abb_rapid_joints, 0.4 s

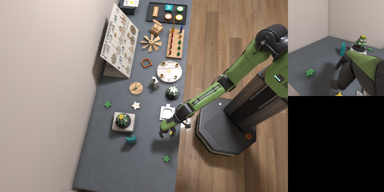R joints 15 1 80 -50 42, 612 -146 878, 24 39 -89, 84 -54 0, 24, tips 15 20 124, 15 74 125, 7 43 74, -10 41 66. Torso joints 828. Base. Camera 825 14 2164, -18 -33 -93, -83 56 -4
MoveAbsJ [14.7,0.9,80.3,-50.4,41.9], vmax, fine, tool0;
g_MoveTo 23.7;
Set_thumb [14.9,19.7,123.8];
Set_index [14.9,73.7,125.1];
Set_middle [6.6,43.3,73.6];
Set_ring [-9.8,40.6,65.8];
Set_torso [827.6];
Set_base [0.0,0.0,0.0];

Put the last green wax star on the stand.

MoveAbsJ [28.2,-4.9,56.4,-40.3,34.0], vmax, fine, tool0;
g_MoveTo 24.1;
Set_thumb [15.0,20.2,123.8];
Set_index [14.9,73.6,125.1];
Set_middle [6.6,43.3,73.8];
Set_ring [-9.9,40.6,65.8];
Set_base [0.1,0.0,0.0];
